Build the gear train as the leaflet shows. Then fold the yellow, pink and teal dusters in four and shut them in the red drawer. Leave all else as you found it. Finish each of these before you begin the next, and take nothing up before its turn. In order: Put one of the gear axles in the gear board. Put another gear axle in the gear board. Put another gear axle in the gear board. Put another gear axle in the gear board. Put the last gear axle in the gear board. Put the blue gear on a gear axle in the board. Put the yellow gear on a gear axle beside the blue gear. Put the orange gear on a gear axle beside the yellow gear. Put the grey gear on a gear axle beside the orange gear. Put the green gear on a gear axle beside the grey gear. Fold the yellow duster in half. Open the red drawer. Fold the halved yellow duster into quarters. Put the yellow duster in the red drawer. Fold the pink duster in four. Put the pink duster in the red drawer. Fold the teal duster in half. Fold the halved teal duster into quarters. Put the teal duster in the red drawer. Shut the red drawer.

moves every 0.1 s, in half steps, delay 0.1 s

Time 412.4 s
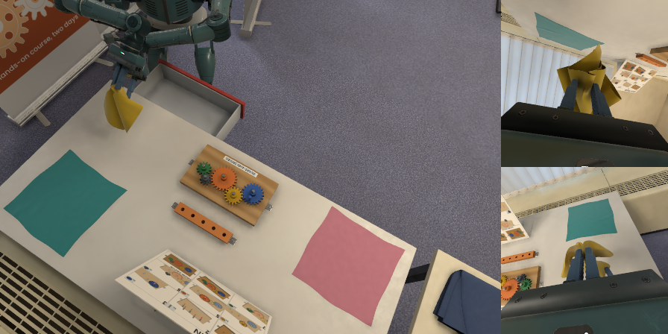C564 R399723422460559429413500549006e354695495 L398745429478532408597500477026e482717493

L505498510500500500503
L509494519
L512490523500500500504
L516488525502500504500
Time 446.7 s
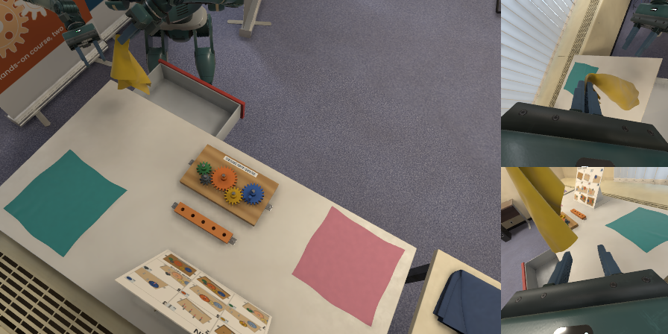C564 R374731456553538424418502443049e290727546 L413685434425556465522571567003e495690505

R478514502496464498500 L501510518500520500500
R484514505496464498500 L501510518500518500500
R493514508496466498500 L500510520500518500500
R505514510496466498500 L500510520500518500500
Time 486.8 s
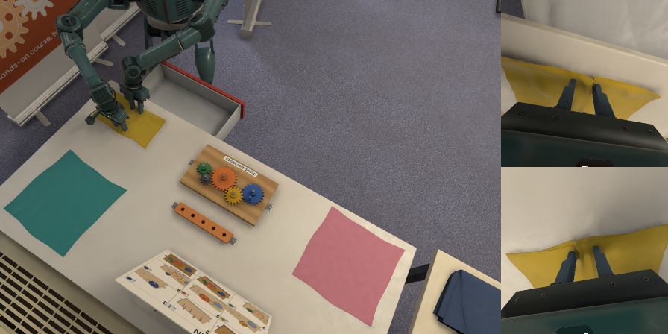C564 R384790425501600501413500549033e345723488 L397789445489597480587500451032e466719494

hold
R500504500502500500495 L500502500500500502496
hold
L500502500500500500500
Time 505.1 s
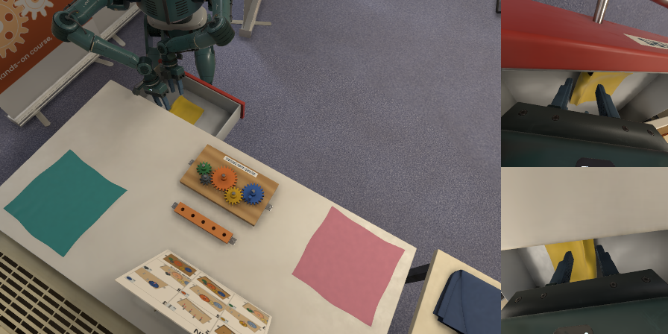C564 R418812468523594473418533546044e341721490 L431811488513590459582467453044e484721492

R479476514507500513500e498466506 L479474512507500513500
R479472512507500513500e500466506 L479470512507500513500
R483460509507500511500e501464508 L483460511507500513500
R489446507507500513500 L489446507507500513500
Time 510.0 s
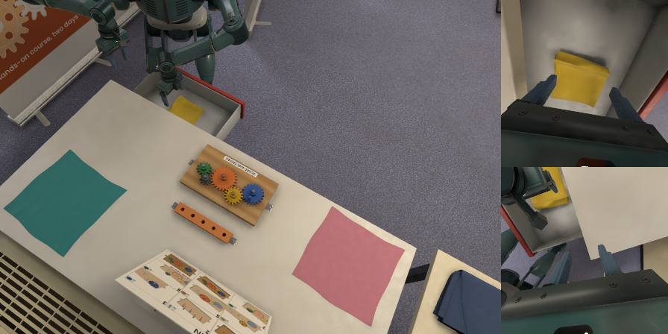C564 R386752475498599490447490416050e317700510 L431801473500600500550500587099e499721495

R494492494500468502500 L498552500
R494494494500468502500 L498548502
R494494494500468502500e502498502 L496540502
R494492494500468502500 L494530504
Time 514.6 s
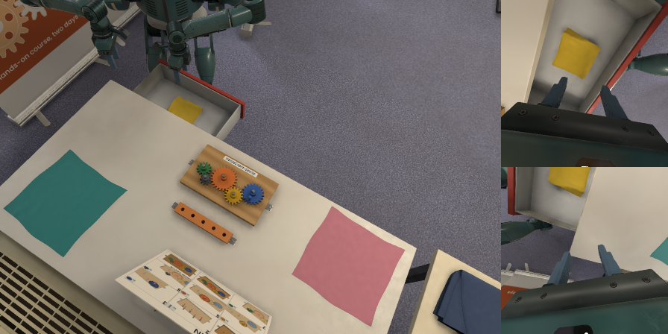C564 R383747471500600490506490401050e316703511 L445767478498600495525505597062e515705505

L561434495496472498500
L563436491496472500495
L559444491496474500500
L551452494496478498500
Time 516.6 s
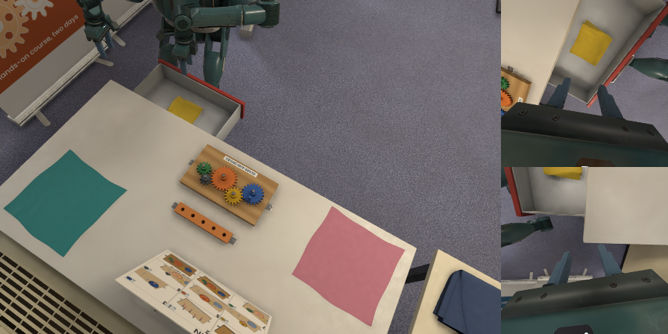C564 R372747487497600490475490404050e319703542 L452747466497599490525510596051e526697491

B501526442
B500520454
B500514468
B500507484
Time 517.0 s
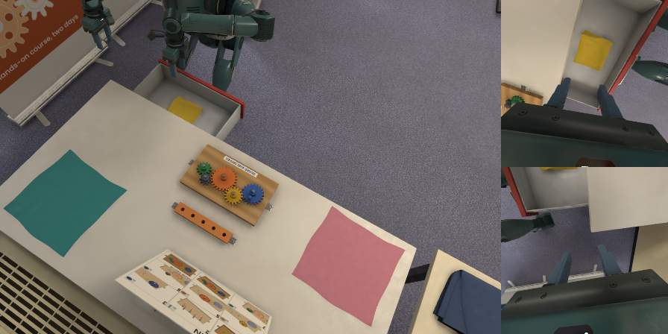C564 R368747496496600491460490409050e326703560 L444747463496599491540510591051e521697474

hold
B500502501
B500504500
B500507499
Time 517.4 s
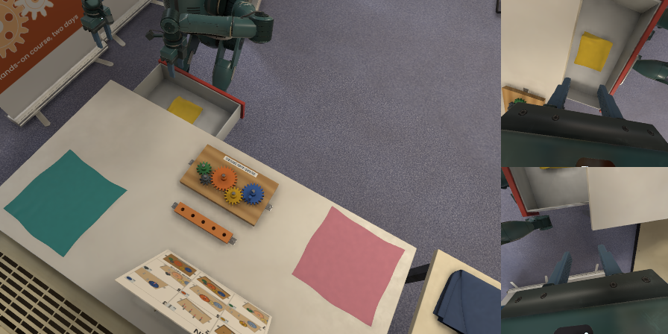C564 R368747497496600491459490409050e327703563 L443747463496599491541510590051e520697472

B501510499
B501513499
B501515499
B501516498
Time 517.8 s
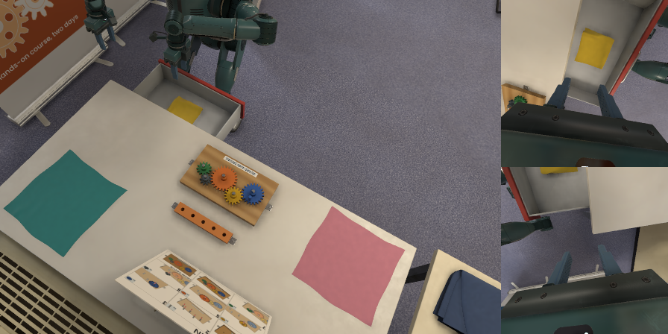C564 R372747495496600491459490410050e331703562 L447747461496599491542510590051e523697470

B502518498
B502520498
B502523498
B502525497
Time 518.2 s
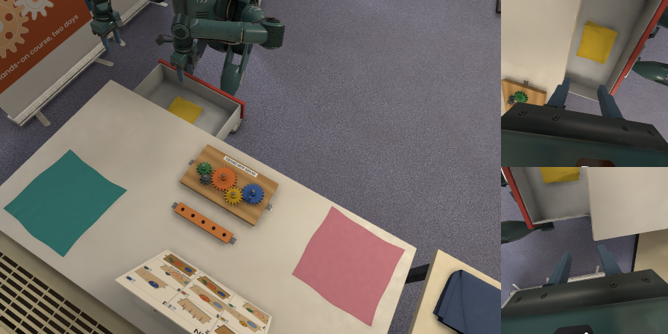C564 R379747492496600491458490410050e337703559 L453747457496599491542510590051e529697466

B502526497
B502528497
B503530497
B503531497
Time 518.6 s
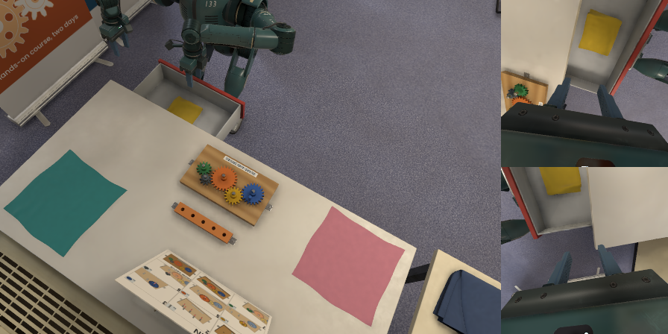C564 R388747487496600491457490410050e347703554 L462747451495599491543510590051e538697460

B503533497
B503534497
B503536497
B503537497
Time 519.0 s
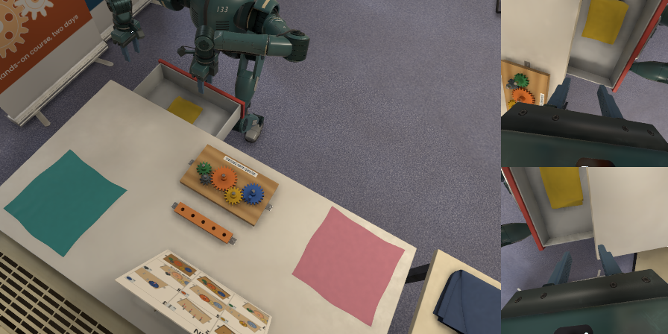C564 R399747481495600491457490411050e358703548 L473747444495599491544510589051e549697452

B503538496
B503538496
B504539496
B504540496
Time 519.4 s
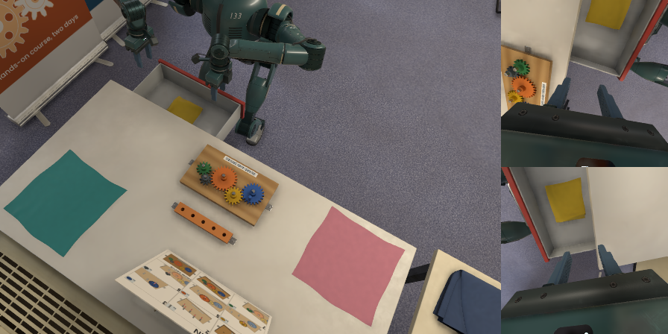C564 R412747473495600491456490411050e372703542 L486747436495599491545510589051e562697443

B504541496
B503542496
B503542496
B504542496
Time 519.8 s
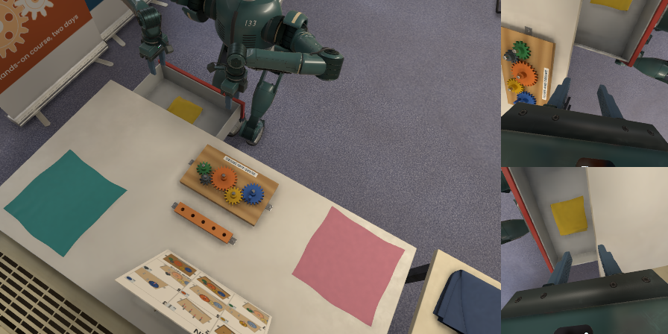C564 R426747465495600491454490412050e387703534 L500747427495599491546510588051e575697434

B504541496
B504542496
B503542496
B503541496
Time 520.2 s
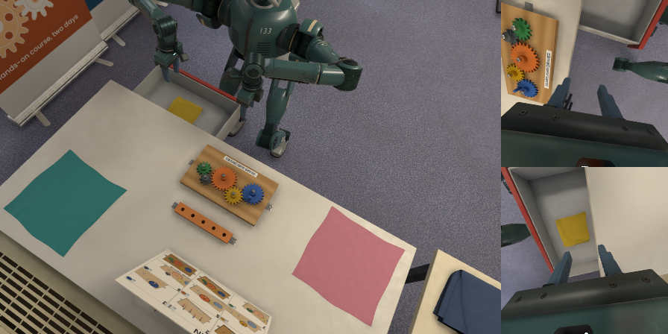C564 R441747457495600491453490412050e402703526 L513747418495599491547510588051e589697423

B504540496
B504540496
B504540496
B503539496
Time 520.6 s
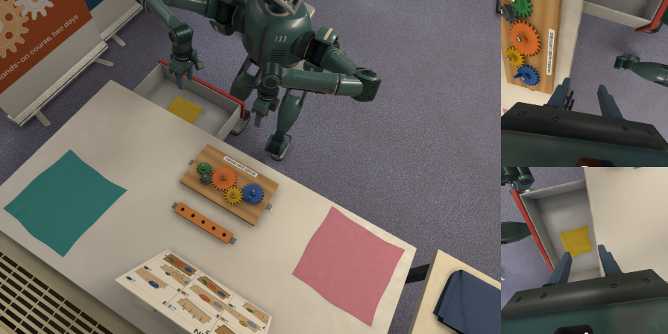C564 R454747448495600491452490413050e416703518 L526747409495599491548510587051e602697413

B503538496
B503536496
B503535497
B503534497
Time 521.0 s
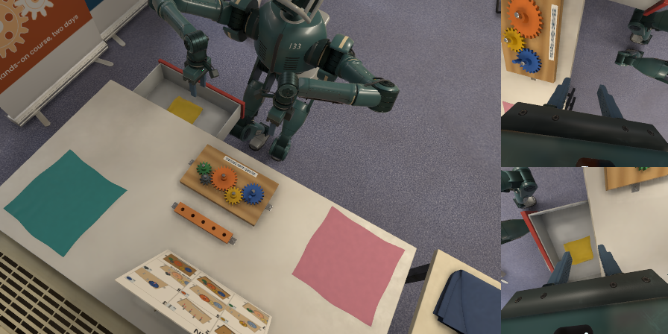C564 R467747441495600492451490413050e430703511 L538747400495599491549510587051e614697404

B503533497
B503531497
B502529497
B502527497
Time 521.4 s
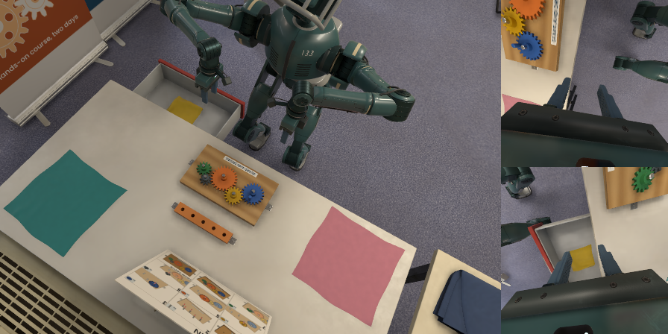C564 R477747434495600492451490414050e441703504 L549747393495599491550510586051e625697395

R500500500 B502525497
B502524498
B502522498
B502520498
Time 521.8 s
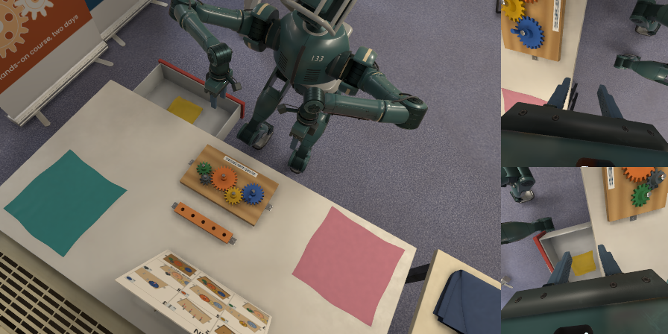C564 R485747429495600492450490414050e450703499 L557747387495599491550510586051e633697389

B502518498
B501516499
B501513499
B501511499
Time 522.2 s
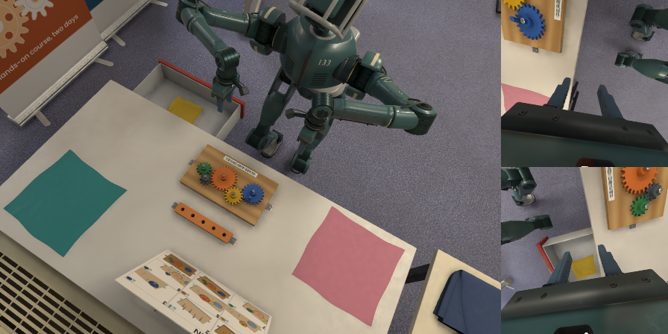C564 R491747425495600492450490414050e457703495 L562747383495599491551510586051e639697384

B501509499
B500506499
B500504500
hold
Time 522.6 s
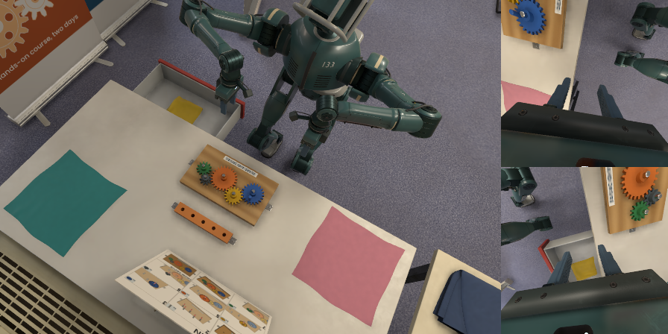C564 R494747423495600492449490414050e460703493 L565747381495599491551510585051e642697382

B501502500
B501503500
B501507500
B501510500
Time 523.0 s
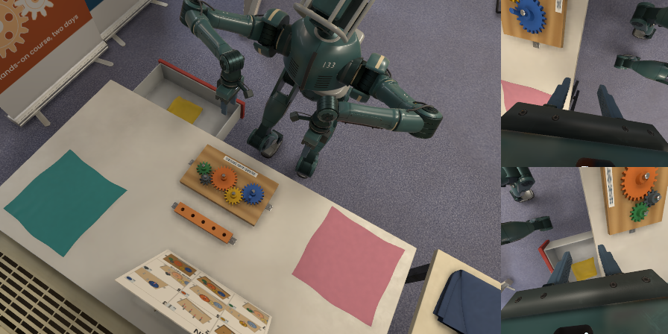C564 R495747422495600492449490414050e461703492 L565747380495599491551510585051e643697381

B502513500
B503515500
B503518500
B504521500
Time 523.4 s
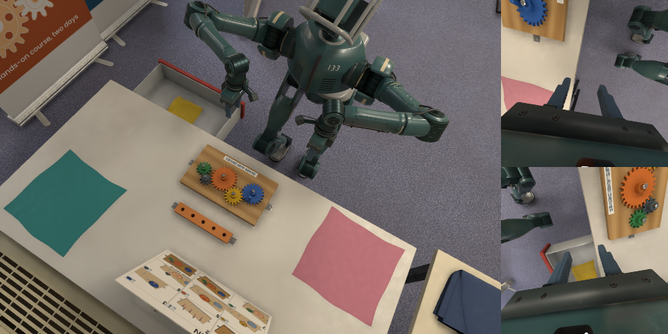C564 R499747419495600492449490414050e465703489 L570747376495599491551510585051e647697378

B504524500
B504526499
B505528499
B505530500
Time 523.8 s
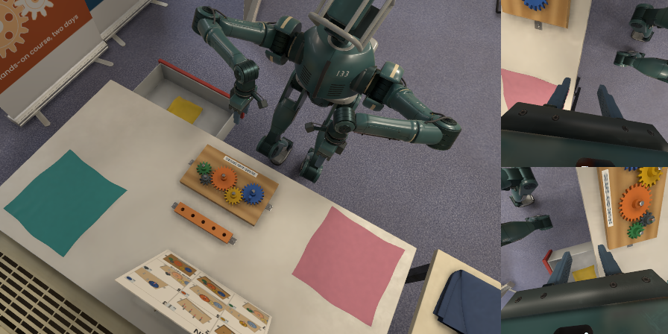C564 R507747412495600492449490414050e472703483 L578747370495599491551510585051e654697371

B506532500
B506534500
B506536500
B506537500
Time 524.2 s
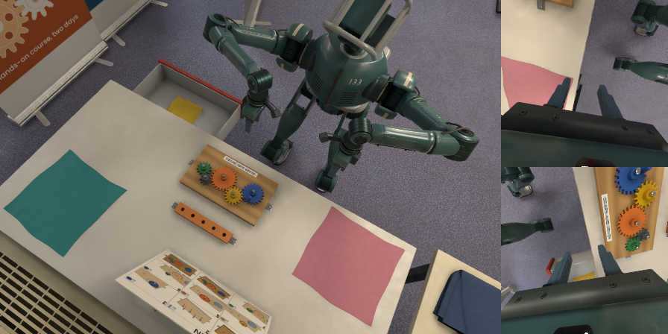C564 R518747403495600492449490414050e482703474 L588747361495599491551510585051e664697363

B506538500
B507539500
B507540500
B507540500
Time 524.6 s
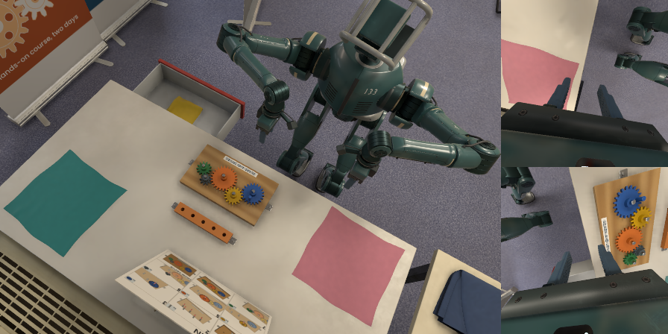C564 R530747392495600492449490414050e495703464 L601747350495599491551510585051e677697352

B507541500
B507541500
B507541500
B507541500
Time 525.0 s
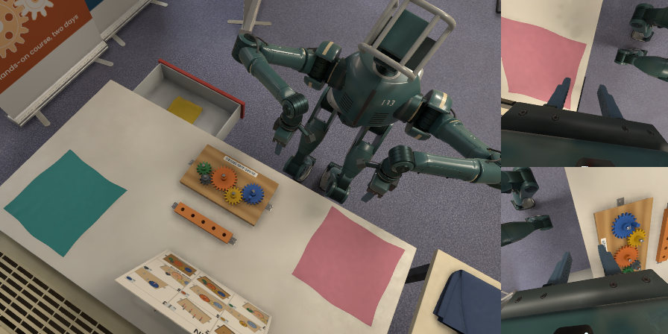C564 R544747381495600492449490414050e508703452 L614747339495599491551510585051e690697341

B507540499
B507539499
B506538500
B506537500
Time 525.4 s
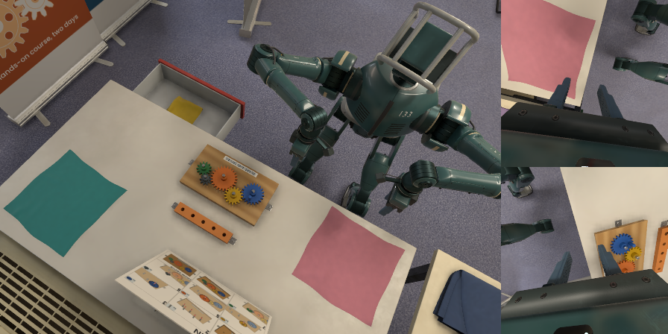C564 R556747370495600492449490414050e521703441 L627747328495599491551510585051e703697330

B506536500
B506535500
B506533500
B505531500
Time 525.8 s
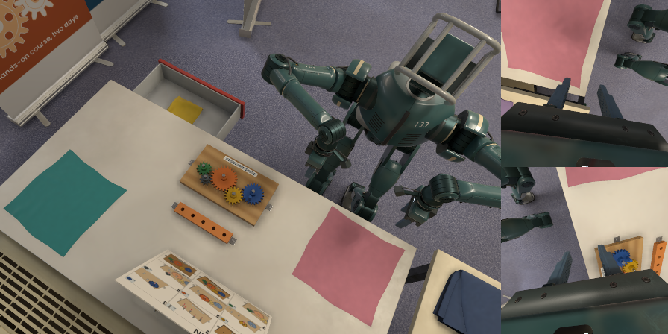C564 R568747360495600492449490414050e533703431 L639747318495599491551510585051e715697320

B505529500
B505527500
B504524500
B504521500
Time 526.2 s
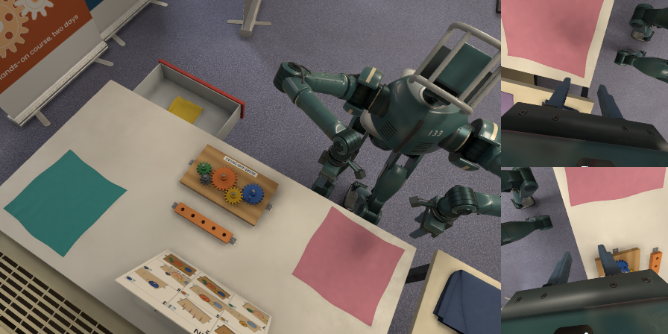C564 R578747352495600492449490414050e543703423 L648747310495599491551510585051e725697311

B503519500
B503517500
B502514500
B502511500
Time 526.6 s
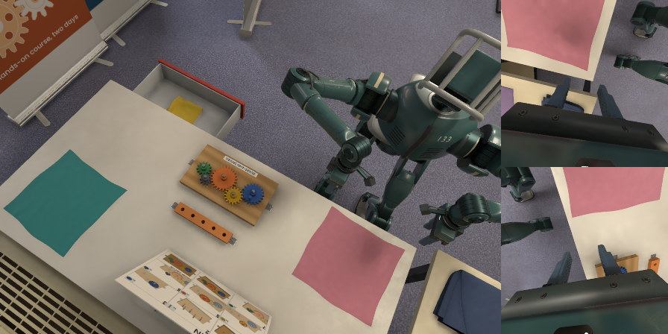C564 R584747347495600492449490414050e549703418 L654747305495599491551510585051e731697306

B501508500
B501505500
hold
hold
